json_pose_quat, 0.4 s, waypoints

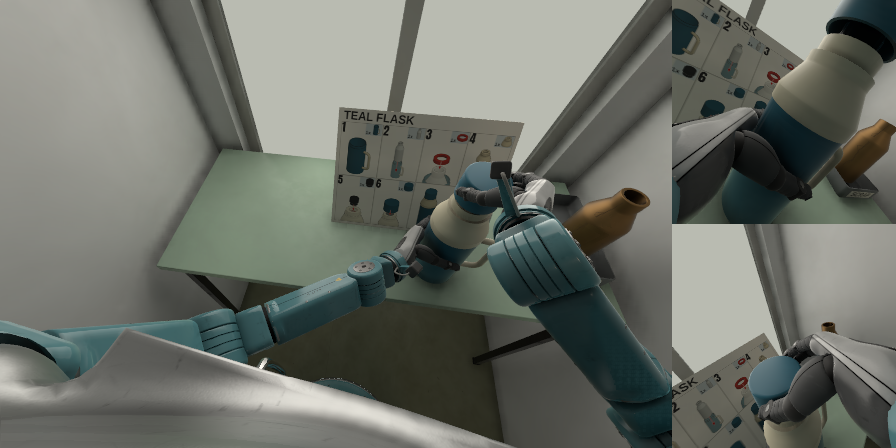R 492 -145 304, 70 41 -58, 51 -86 0, 66, tips 15 6 125, 23 87 125, 6 88 125. L 486 -149 110, 22 -93 -31, -97 -23 -1, 96, tips 16 -2 126, 22 -117 114, 5 -116 122. Camera 133 18 643, 55 14 -83, 25 -97 0
{"right": {"position": [0.492, -0.145, 0.304], "rotation": [0.121, -0.858, -0.236, -0.440], "gripper": 0.066, "thumb": [0.015, 0.006, 0.125], "index": [0.023, 0.087, 0.125], "middle": [0.006, 0.088, 0.125]}, "left": {"position": [0.486, -0.149, 0.110], "rotation": [0.365, 0.632, -0.504, 0.463], "gripper": 0.096, "thumb": [0.016, -0.002, 0.126], "index": [0.022, -0.117, 0.114], "middle": [0.005, -0.116, 0.122]}}

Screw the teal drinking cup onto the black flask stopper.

{"right": {"position": [0.493, -0.145, 0.300], "rotation": [0.121, -0.858, -0.235, -0.440], "gripper": 0.052, "thumb": [0.019, 0.056, 0.111], "index": [0.022, 0.062, 0.122], "middle": [0.005, 0.062, 0.119]}, "left": {"position": [0.486, -0.148, 0.107], "rotation": [0.364, 0.635, -0.503, 0.460], "gripper": 0.084, "thumb": [0.014, -0.048, 0.121], "index": [0.022, -0.105, 0.119], "middle": [0.003, -0.082, 0.125]}}
